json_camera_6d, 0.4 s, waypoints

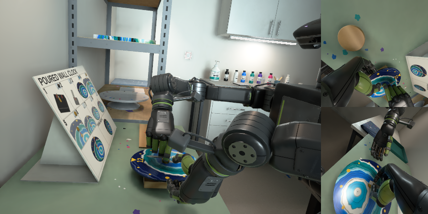R 11 147 612, -8 97 24, 3 24 -97, 2, tips 17 34 107, 19 56 108, 6 45 62, -10 43 56, -22 41 51. L 32 146 491, -35 0 94, 16 -99 6, 35, tips 15 -23 124, 21 -72 125, 4 -74 126, -12 -76 122, -27 -80 110. Base. Camera 1181, 9 -97 -24
{"right": {"position": [0.011, 0.147, 0.612], "rotation": [0.996, 0.071, 0.045, 0.026, 0.244, -0.969], "gripper": 0.002, "thumb": [0.017, 0.034, 0.107], "index": [0.019, 0.056, 0.108], "middle": [0.006, 0.045, 0.062], "ring": [-0.010, 0.043, 0.056], "little": [-0.022, 0.041, 0.051]}, "left": {"position": [0.032, 0.146, 0.491], "rotation": [-0.924, -0.171, -0.342, 0.162, -0.985, 0.056], "gripper": 0.035, "thumb": [0.015, -0.023, 0.124], "index": [0.021, -0.072, 0.125], "middle": [0.004, -0.074, 0.126], "ring": [-0.012, -0.076, 0.122], "little": [-0.027, -0.080, 0.110]}, "base": [0.000, 0.000, 0.000]}

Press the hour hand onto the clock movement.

{"right": {"position": [0.011, 0.147, 0.611], "rotation": [0.996, 0.061, 0.057, 0.041, 0.242, -0.970], "gripper": 0.000, "thumb": [0.018, 0.038, 0.105], "index": [0.019, 0.052, 0.106], "middle": [0.006, 0.044, 0.063], "ring": [-0.010, 0.043, 0.056], "little": [-0.021, 0.041, 0.051]}, "left": {"position": [0.032, 0.146, 0.491], "rotation": [-0.924, -0.168, -0.342, 0.158, -0.986, 0.059], "gripper": 0.034, "thumb": [0.015, -0.023, 0.124], "index": [0.021, -0.072, 0.125], "middle": [0.004, -0.074, 0.126], "ring": [-0.012, -0.076, 0.122], "little": [-0.027, -0.080, 0.110]}, "base": [0.000, 0.000, 0.000]}
